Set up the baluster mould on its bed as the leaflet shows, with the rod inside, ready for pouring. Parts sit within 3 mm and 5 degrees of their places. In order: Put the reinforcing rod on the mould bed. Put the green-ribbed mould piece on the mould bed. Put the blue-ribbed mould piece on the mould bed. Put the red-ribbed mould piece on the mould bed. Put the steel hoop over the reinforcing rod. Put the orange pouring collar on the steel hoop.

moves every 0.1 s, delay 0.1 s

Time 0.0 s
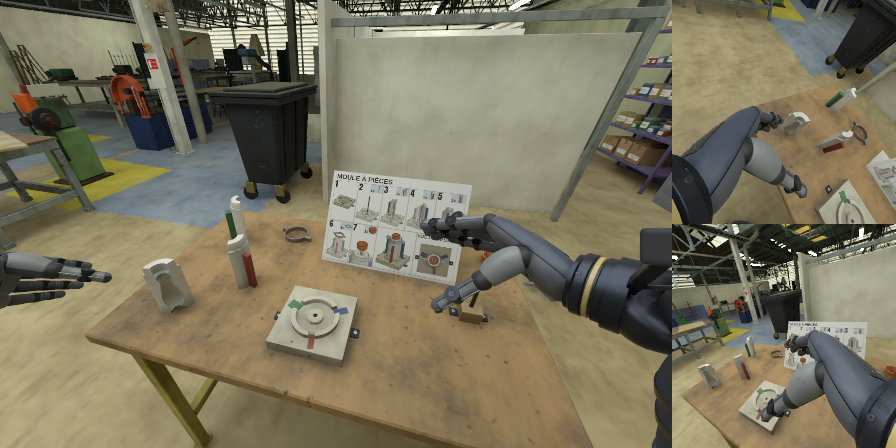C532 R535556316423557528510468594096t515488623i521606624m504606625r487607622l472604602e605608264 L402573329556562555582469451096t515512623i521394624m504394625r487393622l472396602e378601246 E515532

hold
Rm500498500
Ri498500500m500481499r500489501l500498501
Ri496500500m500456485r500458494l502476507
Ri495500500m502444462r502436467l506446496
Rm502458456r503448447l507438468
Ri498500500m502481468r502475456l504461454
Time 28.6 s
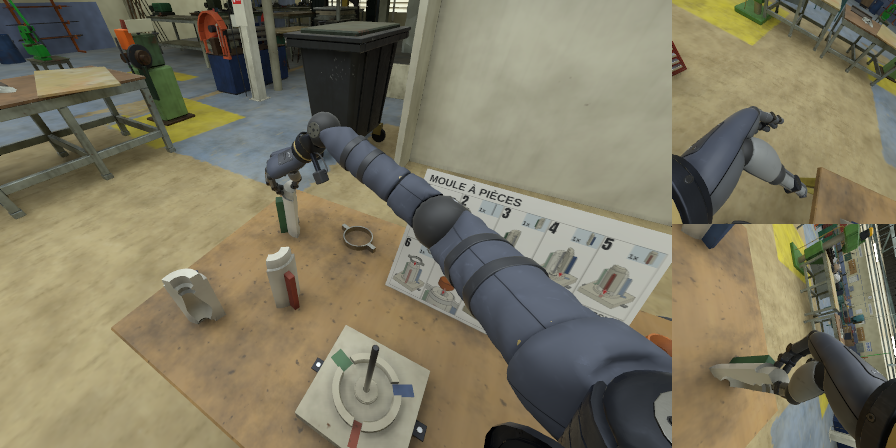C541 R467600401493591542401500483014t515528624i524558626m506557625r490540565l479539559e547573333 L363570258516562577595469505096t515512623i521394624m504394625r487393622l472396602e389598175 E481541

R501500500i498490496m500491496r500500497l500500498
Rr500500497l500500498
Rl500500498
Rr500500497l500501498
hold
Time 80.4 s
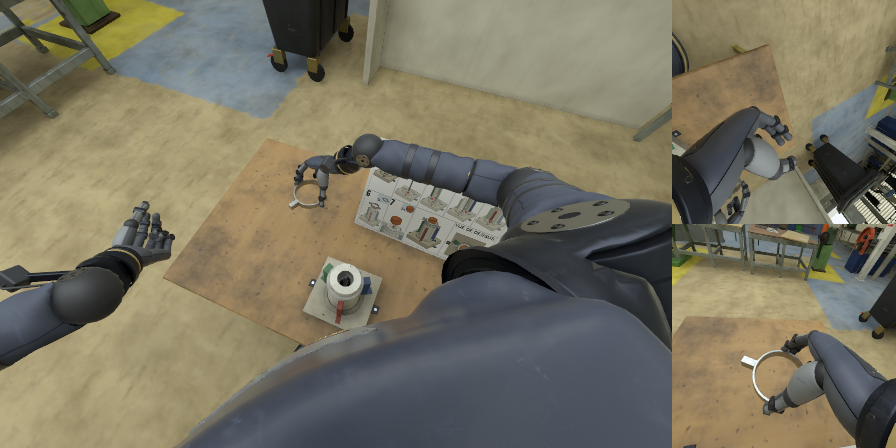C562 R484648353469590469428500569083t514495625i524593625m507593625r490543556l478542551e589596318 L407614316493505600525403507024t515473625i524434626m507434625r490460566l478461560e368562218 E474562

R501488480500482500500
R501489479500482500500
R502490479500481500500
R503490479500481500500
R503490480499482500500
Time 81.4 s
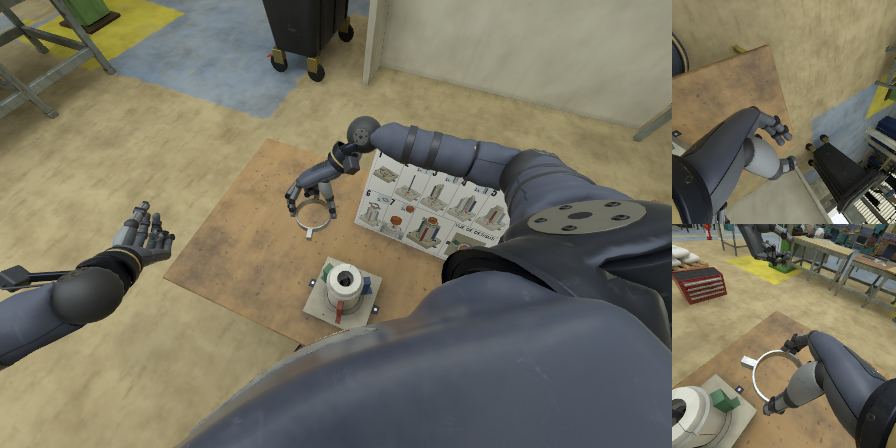C562 R489638329497590456400499505083t514495625i524593625m507593625r490543556l478542551e588592323 L407614316493505600525403507024t515473625i524434626m507434625r490460566l478461560e368562218 E474562

R508494479500482500500
R508494479500481500500
R508494478499481500500
R508495478499482500500
R509497479500482500500
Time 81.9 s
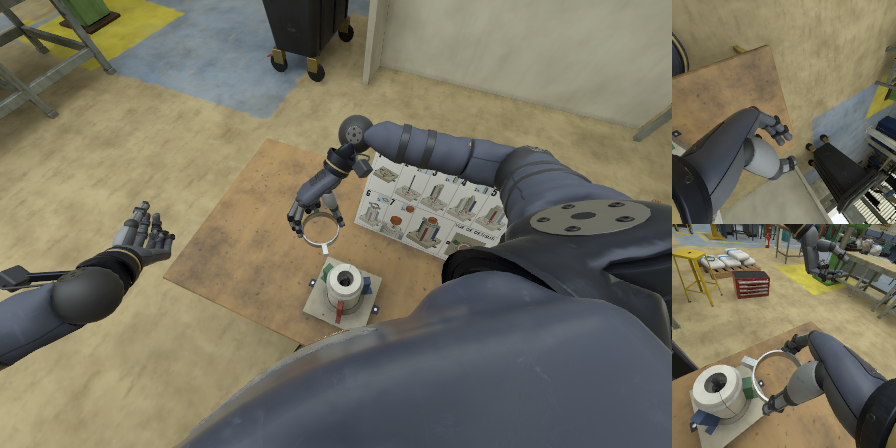C562 R493635317512590458405499470083t515495625i523593626m507593625r490543556l478542551e585592324 L407614316493505600525403507024t515473625i524434626m507434625r490460566l478461560e368562218 E474562

R510497479500482500500
R510497479500482500500
R511499479500481500500
R511500480500481500500
R510501481500482500500t500518503i500491501
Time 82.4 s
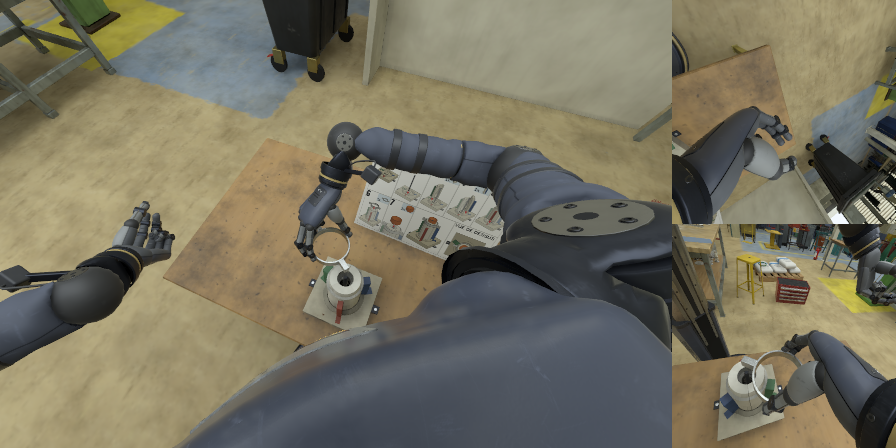C562 R500635306526590465421499439083t515495625i523593626m507593625r490543556l478542551e581593325 L407614316493505600525403507024t515473625i524434626m507434625r490460566l478461560e368562218 E474562

R510503481500482500500e491501504
R510505481500482500500
R509507484500483499500
R507508486500484499500
R505509489500487500500
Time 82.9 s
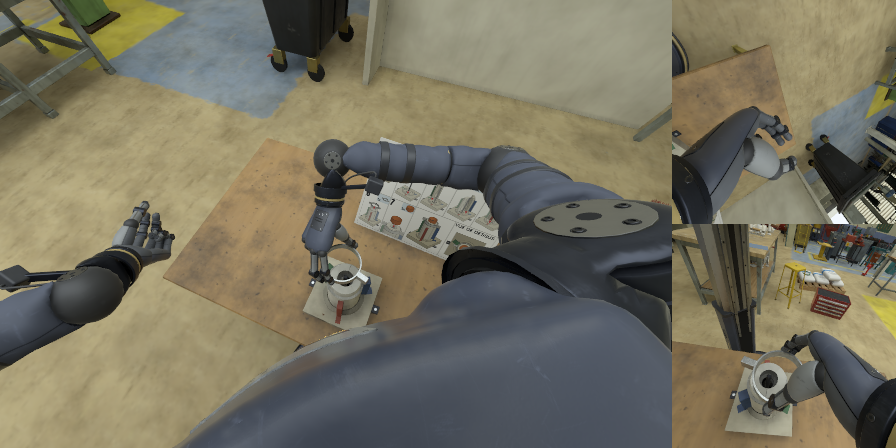C562 R505637297536590476446499416083t515494625i523593626m507593625r490543556l478542551e576595326 L407614316493505600525403507024t515473625i524434626m507434625r490460566l478461560e368561218 E474562

R504511492500489500500
R502510496500492500500
R501508498500495500500
R500504499500497500500
R500501499
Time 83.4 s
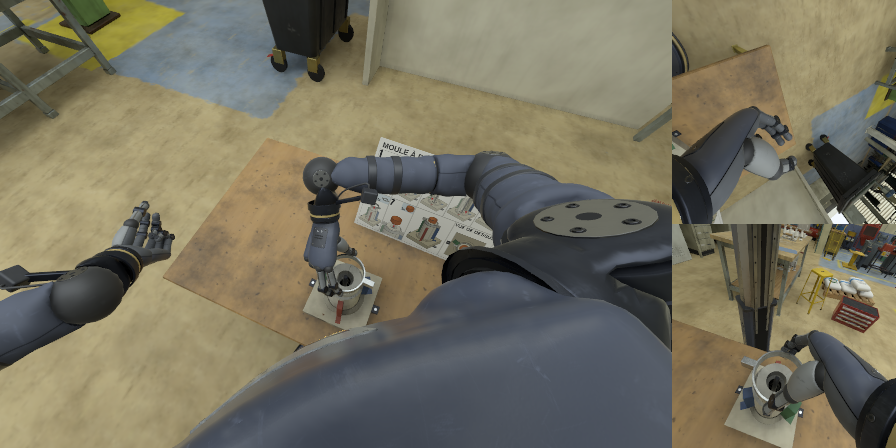C562 R507643294540590482460499408083t515494625i523593626m507593625r490543556l478542551e572597326 L407614316493505600525403507024t515473625i524434626m507434625r490460566l478461560e368561218 E474562

hold
hold
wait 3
R500501500
R500503500
R500504499501500500500
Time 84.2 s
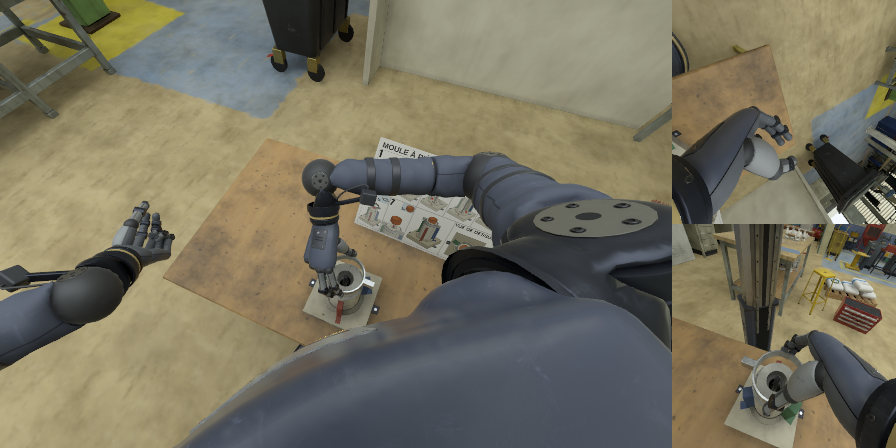C562 R507643294540590482461499408083t515494625i523593626m507593625r490543556l478542551e572598326 L407614316493505600525403507024t515473625i524434626m507434625r490460566l478461560e368561218 E474562

R500505499
R500505499501499499500
R500505499
R499505500501500500500
R500505500501500500500
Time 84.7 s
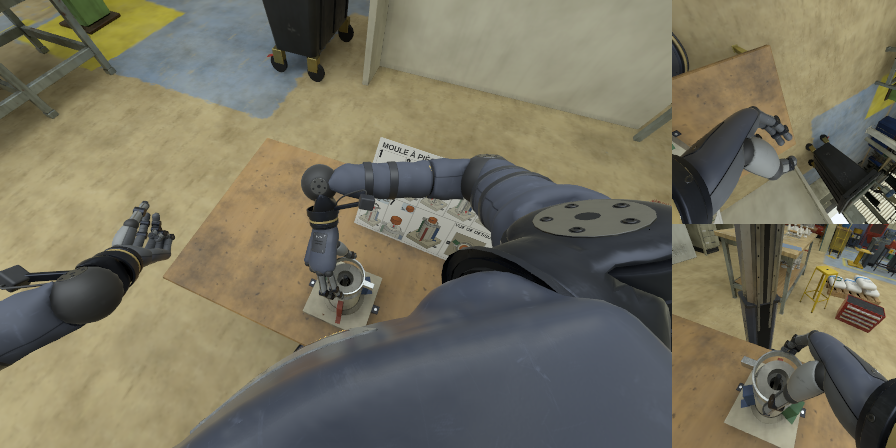C562 R507646294541590484461501408083t515494625i523593626m507593625r490543556l478542551e572599325 L407614316493505600525403507024t515473625i524434626m507434625r490460566l478461560e368561218 E474562

R500504499
R500504499
R500505500
R500505500
R500505500
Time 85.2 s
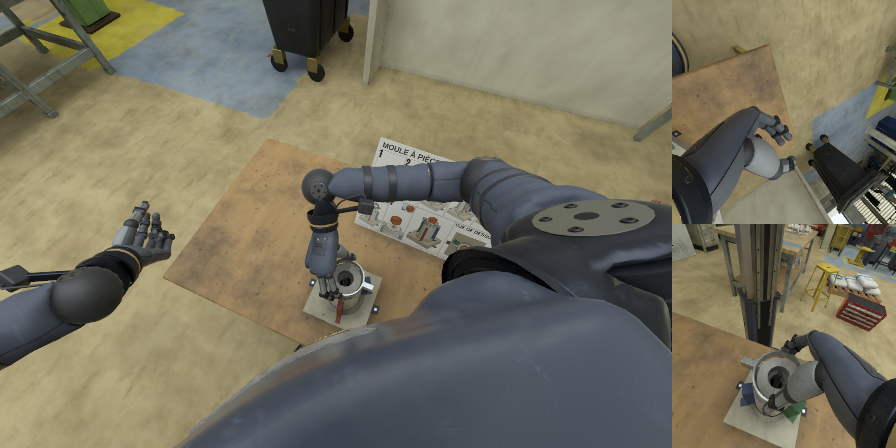C562 R507649294541590485462502408083t515494625i523593626m507593625r490543556l478542551e571600324 L407614316493505600525403507024t515473625i524434626m507434625r490460566l478461560e368562218 E474562

R500505500
R500505499
R500505499
R500505500
R500505500
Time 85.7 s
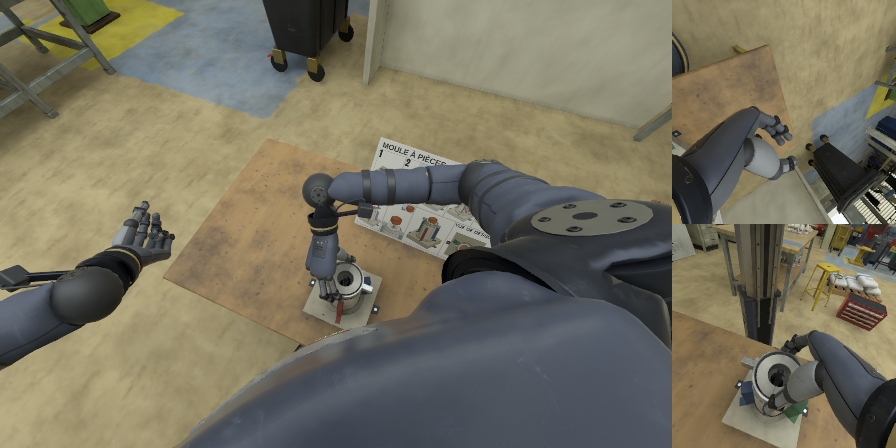C562 R507653294541590485461502408083t515494625i523593626m507593625r490543556l478542551e571600324 L407614316493505600525403507024t515473625i524434626m507434625r490460566l478461560e368561218 E474562

R500503500
R500501500
hold
R500500500501500500500
hold
hold
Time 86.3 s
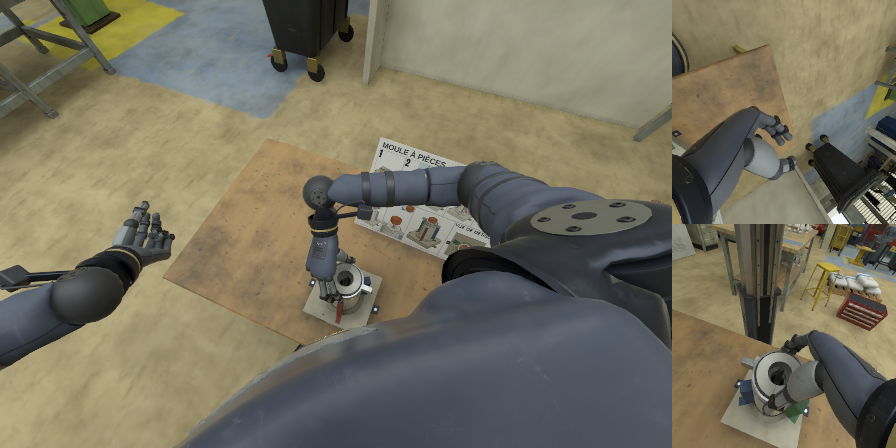C562 R507654294540590485462502408083t515494625i524593626m507593625r490543556l478542551e571601323 L407614316493505600525403507024t515473625i524434626m507434625r490460566l478461560e368562218 E474562

Rt500509502i499495500m500495500
Rt501500500i499500500m500499500
Rt500499500i500502500m500502500
Rt500498499i500503500m500503500
Rt500498499i500504500m500504500
hold
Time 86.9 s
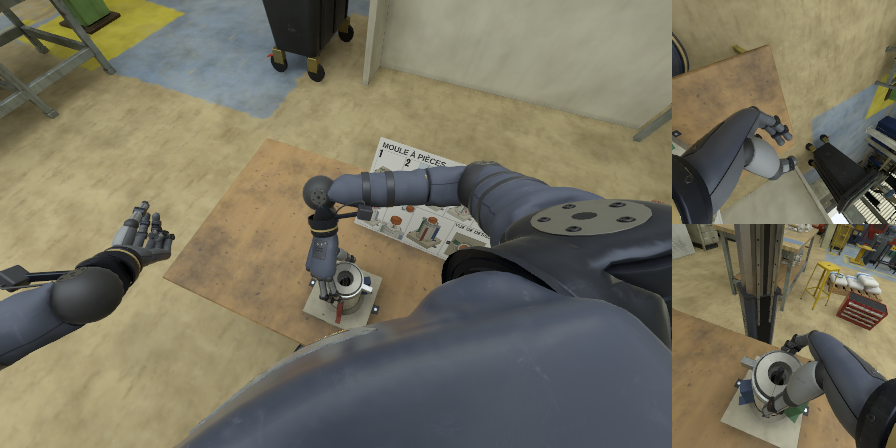C562 R507654294541590485461502408088t515492624i523595626m507595625r490543556l478542551e571601324 L407614316493505600525403507024t515473625i524434626m507434625r490460566l478461560e368562218 E474562

Rt500498500i500505500m500507500r500498502l500498502
R500500500t500500501i500505500r500499504l500499503
Rr500497505l501498506
Rt500501500m499502500r500499506l500500504
Ri500501500l500500503
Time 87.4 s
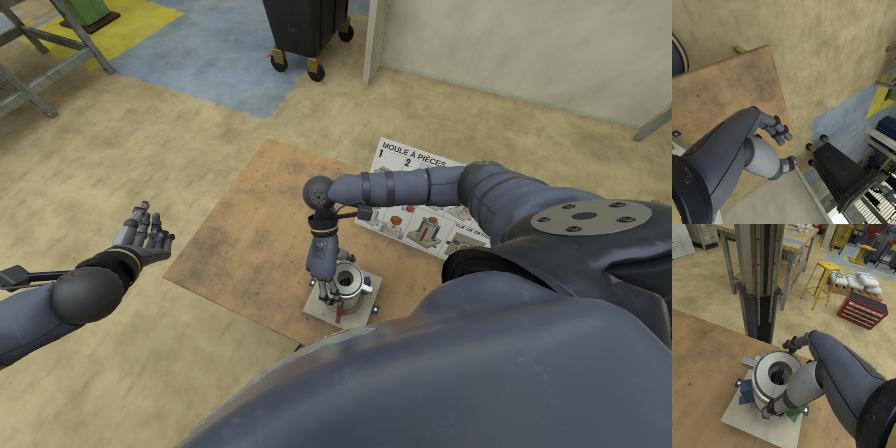C562 R507654294541590485462502408096t515491624i523601626m507603625r490541560l478540555e571601324 L407614316493505600525403507024t515473625i524434626m507434625r490460566l478461560e368562218 E474562

Rt500499500r500500504l500500502
Rr500500502
Rr500500502
Rr500500502l500500501
hold
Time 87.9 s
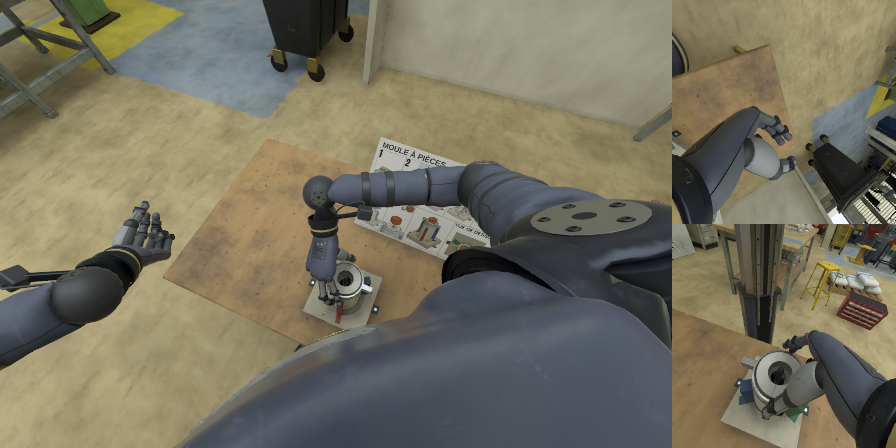C562 R507654294541590485462502408096t515490624i524603625m506603625r490540566l478540558e571601324 L407614316493505600525403507024t515473625i524434626m507434625r490460566l478461560e368562218 E474562

hold
R500492500l501499501
R500484500
R501479500
R501477500
R500478500
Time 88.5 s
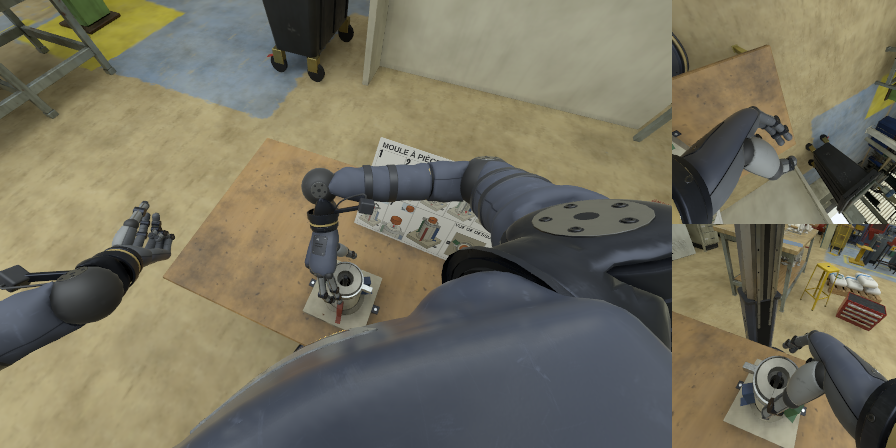C562 R507645294540590485461502408096t515490624i524603625m506603625r490540566l479539559e572598325 L407614316493505600525403507024t515473625i524434626m507434625r490460566l478461560e368562218 E474562

R500481500
R500489500
hold
hold
hold
B500500498
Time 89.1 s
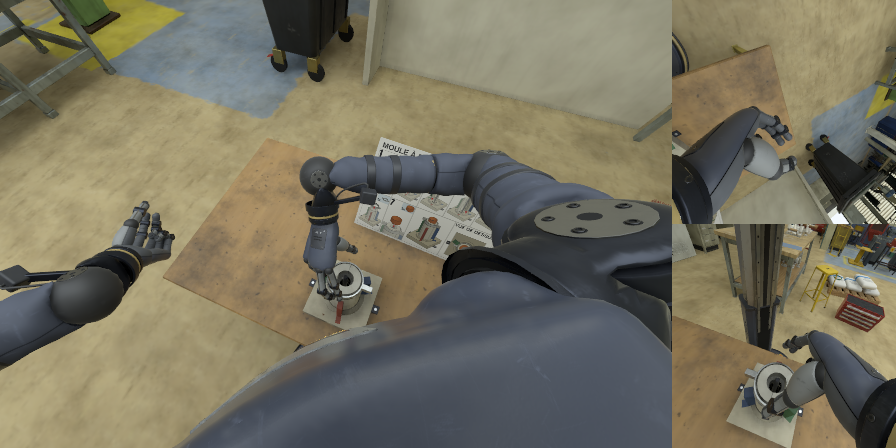C562 R507640294541590485461502408096t515490624i524603625m506603625r490540566l479539559e572597326 L407614316493505600525403507024t515473625i524434626m507434625r490460566l478461560e368562218 E474562

B500500490
B500500479
R501500500 L501500501 B500500468
B500500458
B500500449
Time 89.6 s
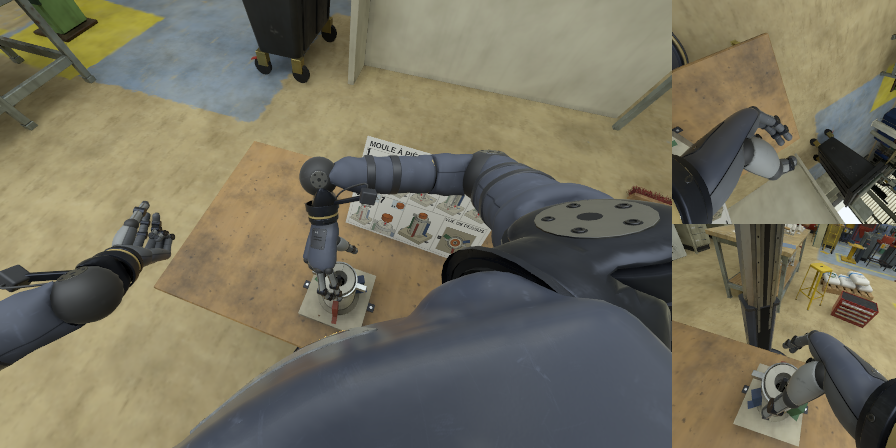C562 R507640294541590485462502408096t515490624i524603625m506603625r490540566l479539559e572597327 L407614316493505600525403507024t515473625i524434626m507434625r490460566l478461560e368562218 E474562

B500500441
R501500500 L501500500 B500500435
B500500429
L501499501 B500500425
B500500423
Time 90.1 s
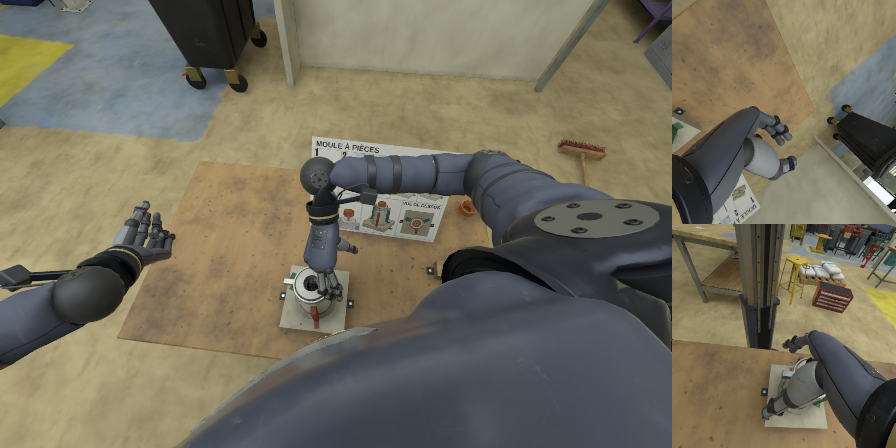C562 R507640294541590485462502408096t515490624i524603625m506603625r490540566l479539559e572597326 L407614317493505600525403507024t515473625i524434626m507434625r490460566l478461560e368562219 E474562

B500500422
B500500422
B500500424
B500500428
B500500433
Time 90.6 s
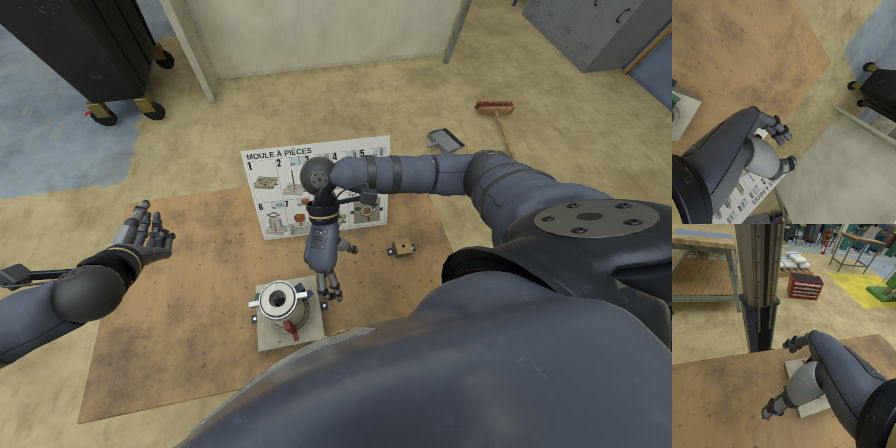C562 R507640294541590485461502408096t515490624i524603625m506603625r490540566l479539559e572597326 L407614317493505600525403507024t515473625i524434626m507434625r490460566l478461560e368562219 E474562

L500500499 B500500440
B500500448
B500500456
B500500466
L499500499 B500500476
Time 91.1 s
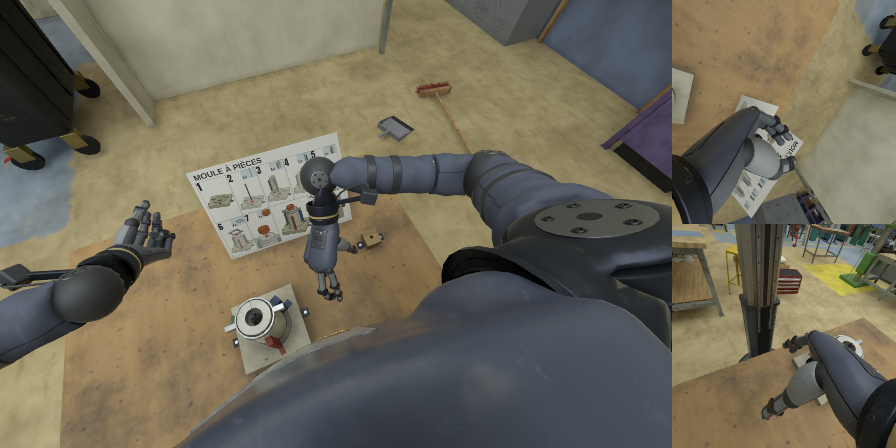C562 R507640294541590485461502408096t515490624i524603625m506603625r490540566l479539559e572597326 L407614317493505600525403507024t515473625i524434626m507434625r490460566l478461560e368562219 E474562

B500500487
R499499499 L499500498
hold
R499500500 L499500499
hold
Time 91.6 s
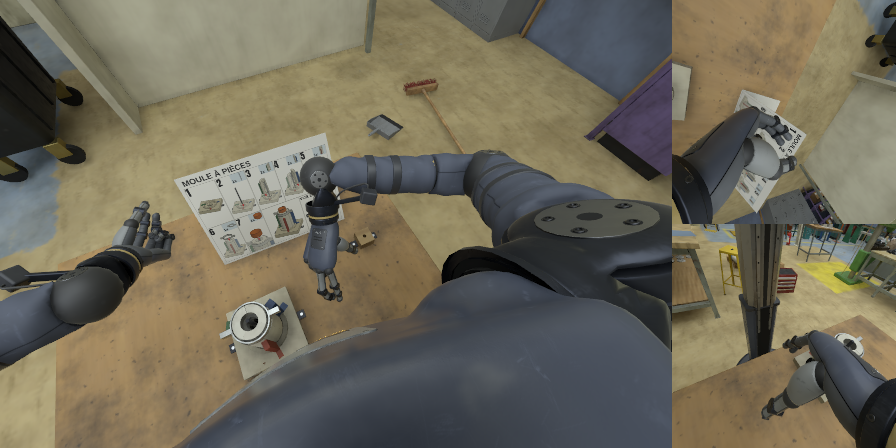C562 R507640294541590485461502408096t515490624i524603625m506603625r490540566l479539559e572597327 L407614316493505600525403507024t515473625i524434626m507434625r490460566l478461560e368562218 E474562

hold
hold
R501501504500504500500t500509501i500493500m500493500
R501502508500508500500t500512501i500489500m500488500
R501502512499512499500t500503501i500498500m500499500
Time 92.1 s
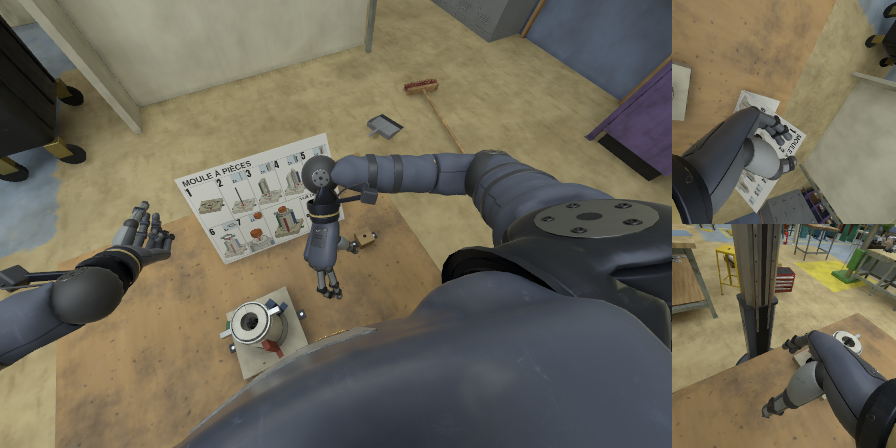C562 R507641296540590483456502410084t515498625i523596626m506597625r490540566l479539559e574596326 L407614316493505600525403507024t515473625i524434626m507434625r490460566l478461560e368562218 E474562

R501502514499516499500t500508500i500498500m500497500r500500498l500500499
R501502515499518499500t500501499i500497500m500496500r500500499l500500501
R501501515499518499500t500500499i500496500m500495500r499500500l500500501
R501501514499518499500t500500499i500497500m500496500r500500501
R501501514499518499500t500506500i500498500m500497500r500501500l500500499
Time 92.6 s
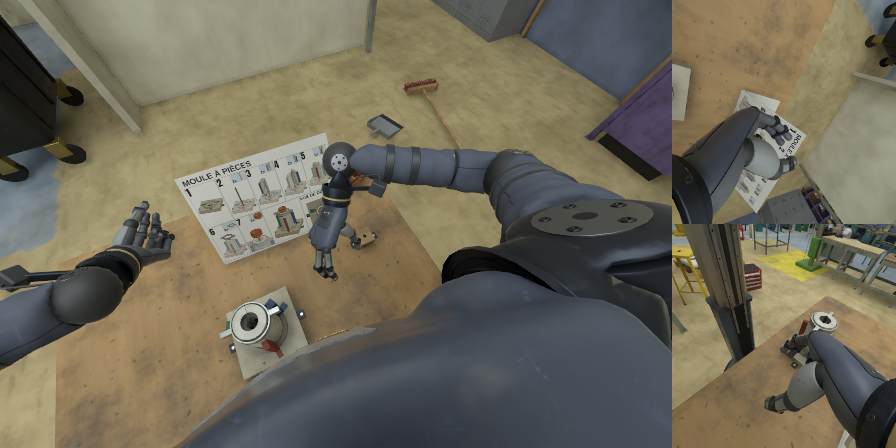C562 R507641303534589469430502429077t515500625i523592626m506592625r490540566l479539560e583594324 L407614316493505600525403507024t515473625i524434626m507434625r490460566l478461560e368561218 E474562

R501500515500519500500t500502500i500499500m500499500r501500500l501500500
R501500514500519500500t500506501i500497500m500497500r500500499l500500499
R501501514499518500500t500498500i500501500m500501500r500500501l500500501
R501501515498518500500i500501500
R502501516499519499500
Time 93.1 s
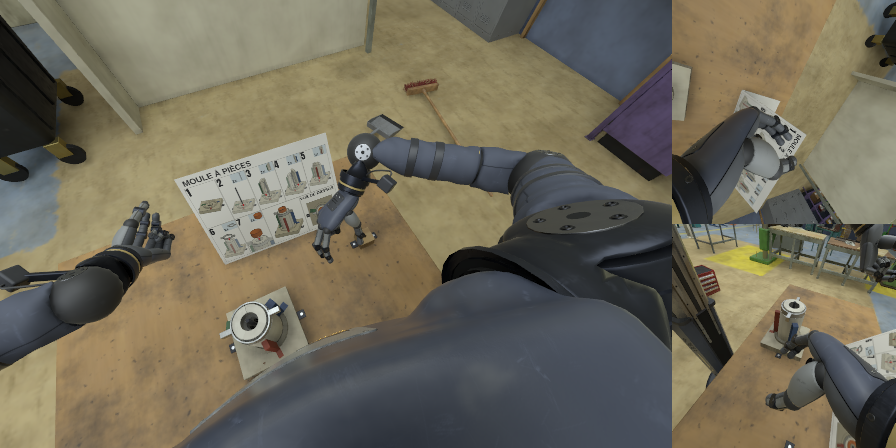C562 R507642311521588457409501458072t515504625i523591626m506591625r490540566l478539560e592591320 L406614316493505600525403507024t515473625i524434626m507434625r490460566l478461560e368562218 E474562

R502501516499519499500
R502500516499518500500
R502501516499518500500l500500499
R502501517499518500500
R503502518499518500500
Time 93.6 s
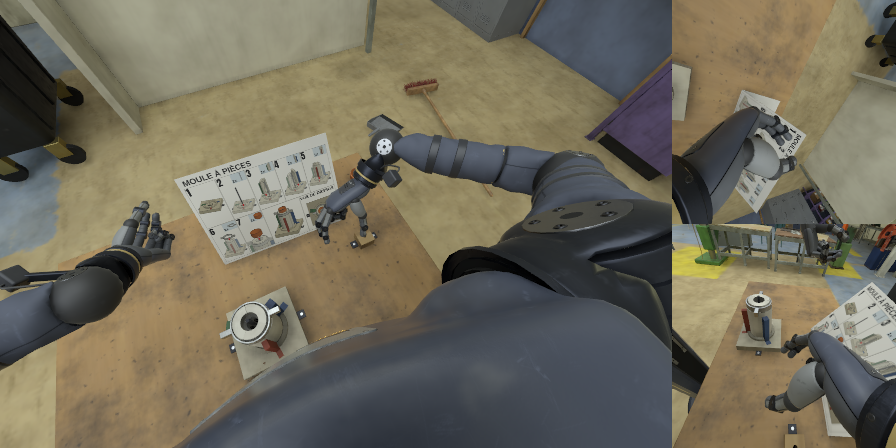C562 R508642320505587450400502492073t515503625i523591626m506591625r490540567l478539560e600587316 L407614316493505600525403507024t515473625i524434626m507434625r490460566l478461560e368562218 E474562

R504502519499519501500
R504502519499519501500
R504502519499519500500e511489496
R504502519499518500500
R504503521499518501500
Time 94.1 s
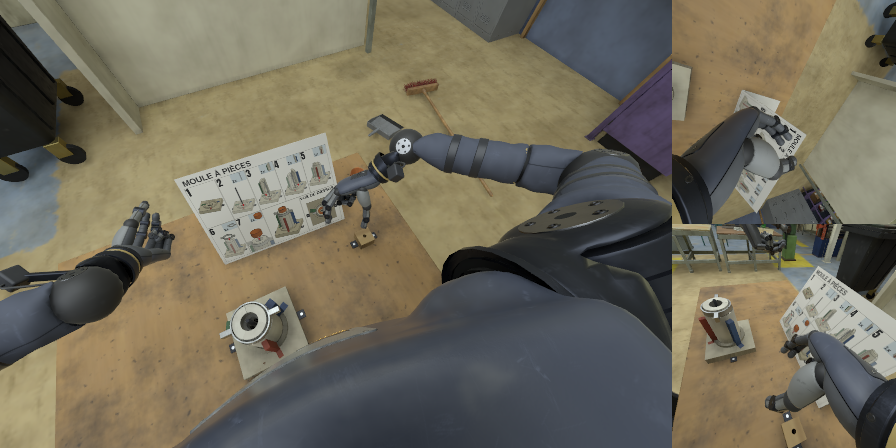C562 R509643330487586450404501528073t515503625i523591626m506591625r490540567l478539559e606582313 L407614316493505600525403507024t515473625i524434626m507434625r490460566l478461560e368562218 E474562

R504503522499519501500
R504503521499519500500
R505504522499518500500
R505504523499518501500
R505504524500519501500
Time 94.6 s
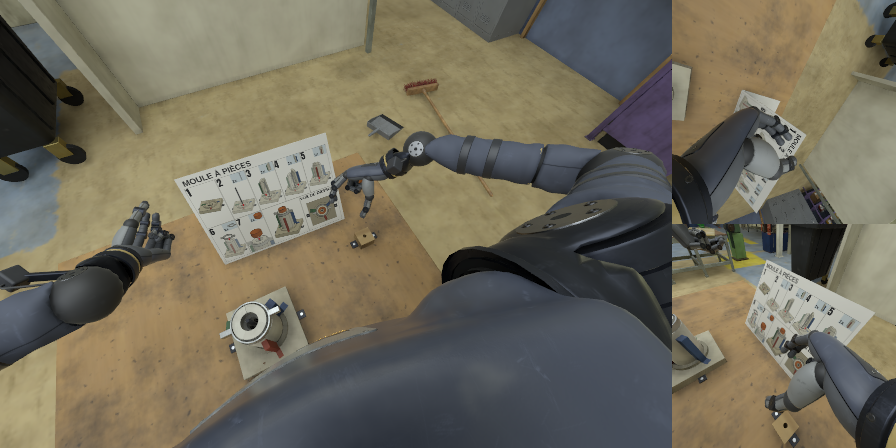C562 R511645343469584456420501559073t515503625i523591626m506591625r490540567l478539559e610580311 L407614316493505600525403507024t515473625i524434626m507434625r490460566l478461560e368561218 E474562

R506505524500519501500
R506505524499518501500
R506506525499518501500
R506506526500519501500
R505507525500519501500
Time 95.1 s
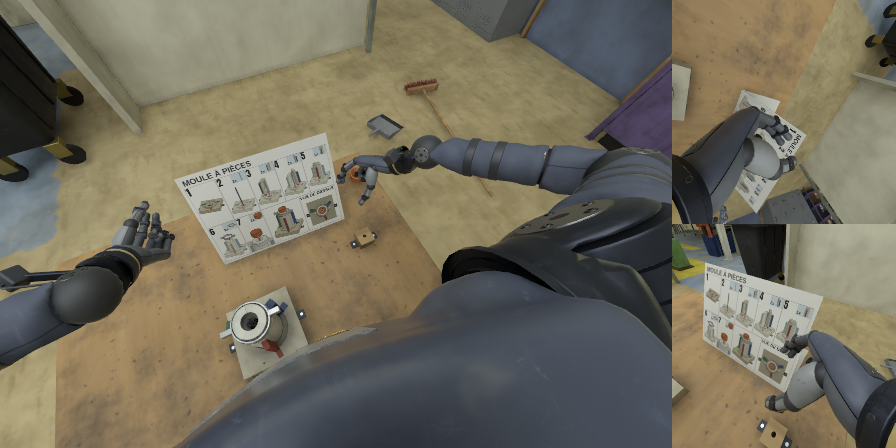C562 R514648357454583469446501584073t515503625i523591626m506591625r490540567l478539559e611579310 L407614316493505600525403507024t515473625i524434626m507434625r490460566l478461560e368561218 E474562

R506507526500518501500
R506508527499519501500
R506509527499519501500
R506509528500519501500
R507510528500519501500
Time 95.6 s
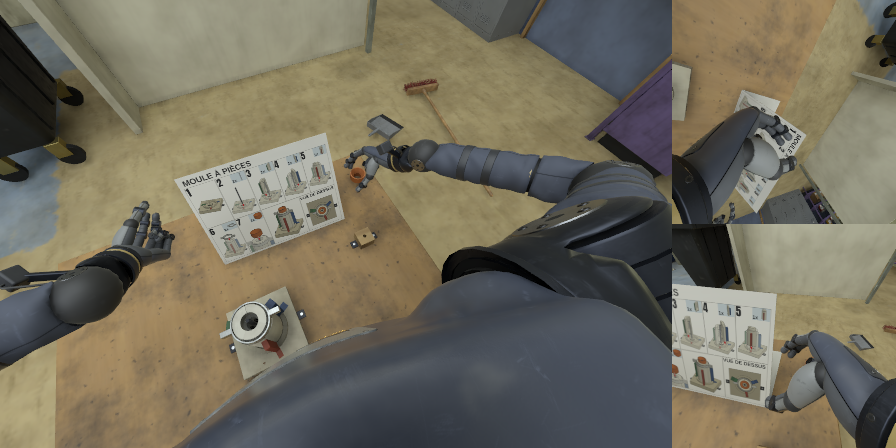C562 R516652373444582486478501597073t515503625i523591626m506591625r490540567l478539559e608587308 L407614316493505600525403507024t515473625i524434626m507434625r490460566l478461560e368561218 E474562

R507511528500519501500
R507512528501519501500
R507513528501519501500
R507515528500519501500
R506516527500519501500
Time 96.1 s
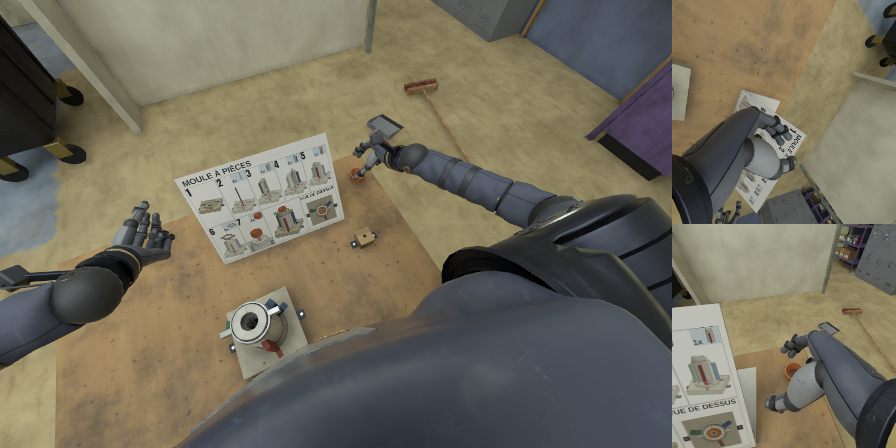C562 R520659389441580507513501599073t515503625i523591626m506591625r490540567l478539559e598603302 L407614316493505600525403507024t515473625i524434626m507434625r490460566l478461560e368561218 E474562

R506518526501519501500
R505522525501519500500
R504524523501519500500e461524496
R503526518501517501500e462520496
R502526513501515501500
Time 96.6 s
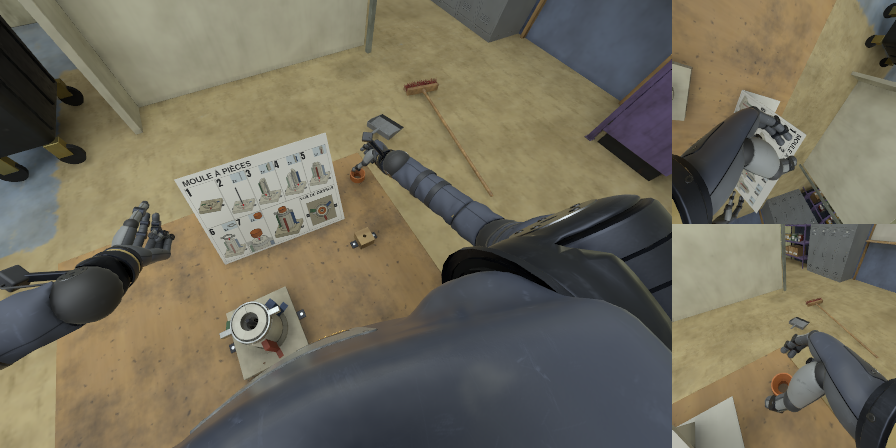C562 R523671403445579528546500589073t515503625i523591626m506591625r490540567l478539559e579617299 L407614316493505600525403507024t515473625i524434626m507434625r490460566l478461560e368561218 E474562

R500524508500511500500
R500519504500507500500
R500510501500504500500
R499503500
hold
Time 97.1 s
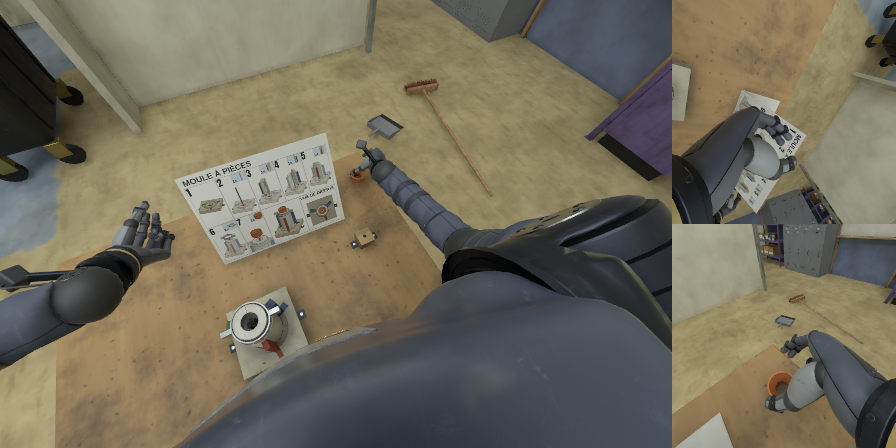C562 R524680405449579534556501583073t515503625i523591626m506591625r490540567l478539559e568621298 L407614316493505600525403507024t515473625i524434626m507434625r490460566l478461560e368562218 E474562

hold
R500499500
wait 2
R500509500
R500519500501500499500
R500523500
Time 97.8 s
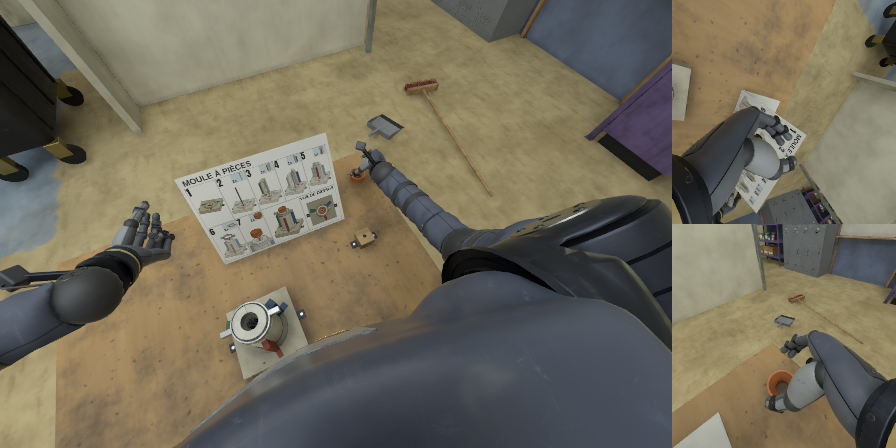C562 R523684405449579535556500583073t515503625i523591626m506591625r490540567l478539559e566621298 L407614316493505600525403507024t515473625i524434626m507434625r490460566l478461560e368562218 E474562

R500522500
R500520500
R499517499
R500510499
R500503500
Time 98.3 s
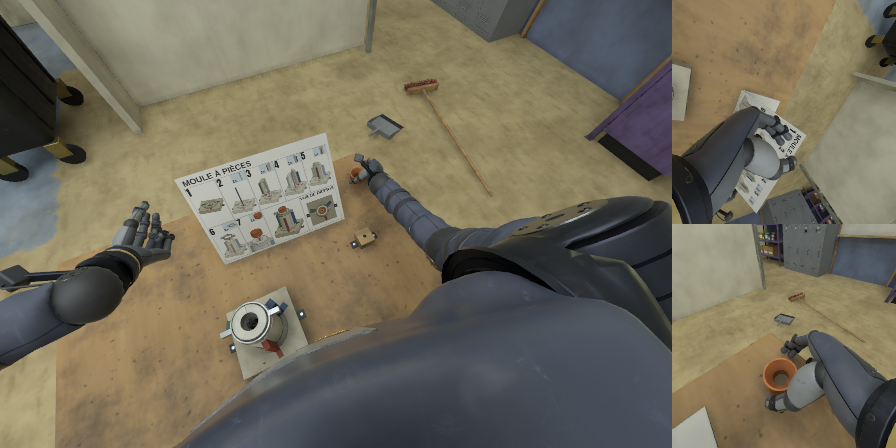C562 R523693405449579535556499583073t515503625i523591626m506591625r490540567l478539559e559622299 L407614316493505600525403507024t515473625i524434626m507434625r490460566l478461560e368561218 E474562

hold
Rt500503500i500497500m500496500
Rt500504500m500495500
Ri500497500
Rt500504500i500497500m500495500
Ri500496500m500495500
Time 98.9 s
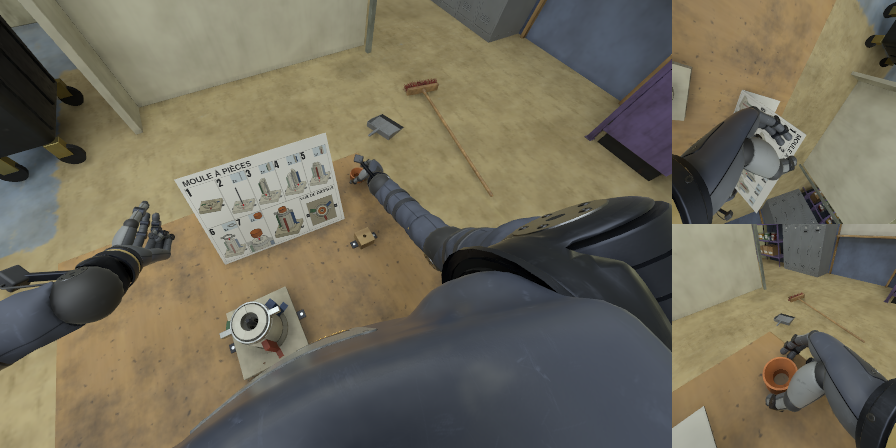C562 R523693405449579535556499583066t515506625i523588626m506587625r490540567l478539559e559622300 L407614316493505600525403507024t515473625i524434626m507434625r490460566l478461560e368562218 E474562

Rt500503500m500495500
Rt500503500i500496500m500495500
Rt500503500i500496500m500495500
Rt500504500i500496500m500495500
Rt500504500i500496500m500495500
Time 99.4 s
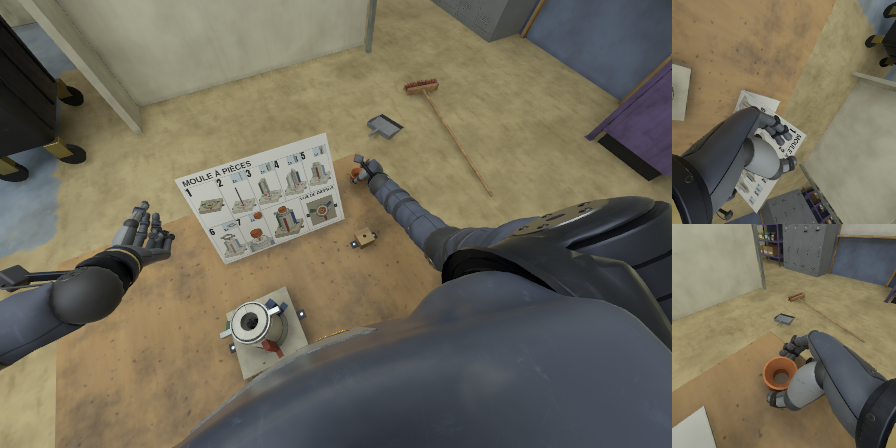C562 R523693405449579535556499583055t515510625i523582626m506579626r490540567l478539559e559622300 L407614316493505600525403507024t515473625i524434626m507434625r490460566l478461560e368562218 E474562

Rt500499500i500495500m501500500
Ri500495500
Ri500495500
Ri500494500
Rt500505499i500498499m499497499r500500499
